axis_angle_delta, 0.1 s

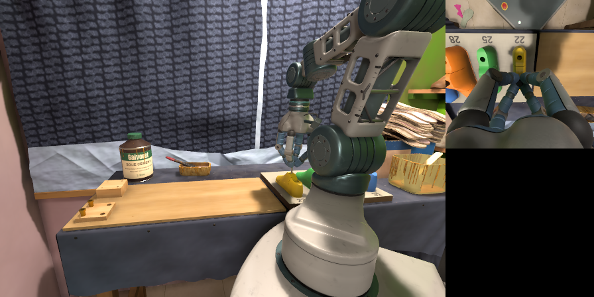R 191 -310 120, 1 1 -100, 100 -6 1, 7, tips 0 -14 156, 14 0 157, 0 12 157, -12 0 157. Base. Camera 55 339 324, 51 -82 -25, -85 -53 1

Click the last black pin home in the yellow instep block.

position: 0.0 0.0 -0.8; rotation: 0.67 0.67 -0.31 0.1; gripper: 0.0; thumb: 0.0 1.7 -1.0; index: -3.2 0.2 -2.2; middle: 0.0 -3.2 -2.3; ring: 3.1 0.2 -2.1
base: 0.0 0.0 0.0
